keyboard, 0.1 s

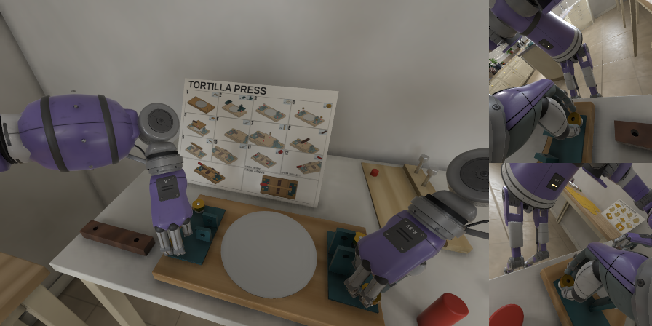R 210 379 169, 0 100 -1, -95 -1 -32, 25, tips 15 27 125, 24 67 126, 6 67 126, -10 43 56. L -139 379 262, 0 100 0, -33 0 94, 24, tips 15 -26 125, 24 -66 125, 6 -64 125, -10 -43 56. Base. Camera 446, 0 59 81, 100 0 0

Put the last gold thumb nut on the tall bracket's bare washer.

R> r3 q5 z2 index 0 2 0 middle 0 1 0 L> r4 q7 z3 index 0 -1 0 middle 0 -2 0
